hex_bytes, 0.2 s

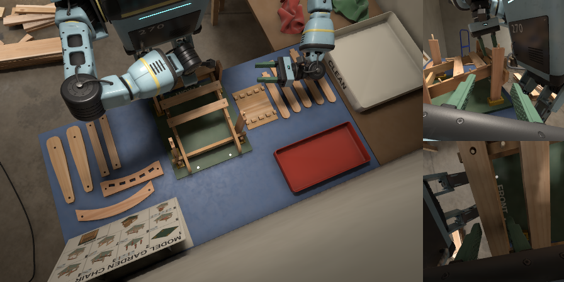R -73 936 526, -10 96 26, 37 28 -89, 42. L 210 940 550, -100 2 -3, -3 19 98, 60. Base. Camera 1112, 3 96 28, 100 -3 0

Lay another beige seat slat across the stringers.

7E680E7068008008009EC800800800800800800748800800800
